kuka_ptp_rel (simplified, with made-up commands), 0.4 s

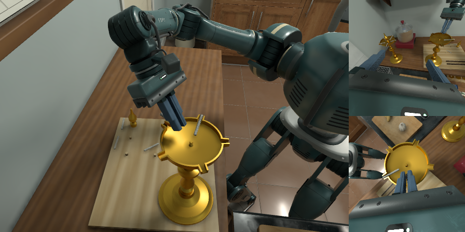R joints 113 34 -90 65 -47 96 -63, 516 -137 303, -14 52 -84, 97 23 -1, 6. L joints 79 63 -16 131 -93 87 13, 385 218 419, 82 -44 -37, -56 -74 -37, 110. Torso joints 319. Base. Camera 740 126 667, -45 -55 -70, -79 62 1

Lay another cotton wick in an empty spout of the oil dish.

R: PTP_REL {A1 -0.06, A2 -0.03, A3 -0.03, A4 0.05, A5 -0.01, A6 -0.12, A7 0.01}
L: PTP_REL {A1 0.05, A2 -0.05, A3 -0.06, A4 -0.01, A5 -0.04, A6 0.03, A7 0.01}
